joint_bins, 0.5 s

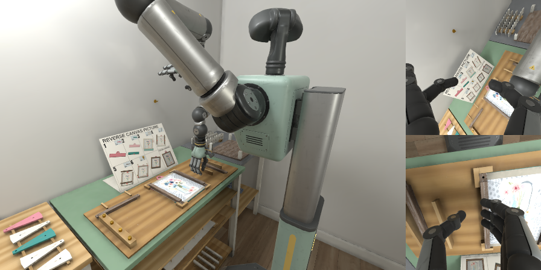R joints 91 16 -114 110 -67 -6 94, 414 -44 82, -1 0 -100, 3 100 0, 27, tips 0 -24 145, 23 22 147, 0 22 147, -23 22 147. L joints 146 34 -99 128 -62 2 -146, 498 13 546, 68 -35 -65, -73 -45 -52, 53, tips 0 36 132, 23 -103 129, 0 -34 134, -23 -102 129. Torso joints 795. Base. Camera -177 715 611, 57 -76 -32, -79 -61 2

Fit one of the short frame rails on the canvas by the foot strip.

130 196 117 174 128 107 107 56 128 128 128 128 128 128 128 128 128 128 128 128 128 128 128 128 128 128 128 108 128 128 128 128 128 128 128 128 128 128 128 128 128 128 128 128
